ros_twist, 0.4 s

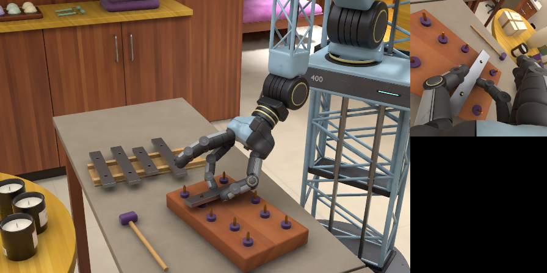R 686 -57 82, 79 -17 -59, 12 -90 42, 100, tips 0 -33 177, 30 90 178, 0 90 178, -30 3 173. Camera 1542 512 682, -74 -52 -43, -57 82 0

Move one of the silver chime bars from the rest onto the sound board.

twist: {linear: {x: -0.001, y: 0.000, z: -0.001}, angular: {x: 0.00, y: 0.00, z: 0.00}}
gripper: {position: 0.089}
thumb: {thumb_x: 0.000, thumb_y: -0.027, thumb_z: 0.001}
index: {index_x: 0.000, index_y: 0.000, index_z: 0.000}
middle: {middle_x: 0.000, middle_y: 0.000, middle_z: 0.000}
ring: {ring_x: 0.000, ring_y: 0.000, ring_z: 0.000}
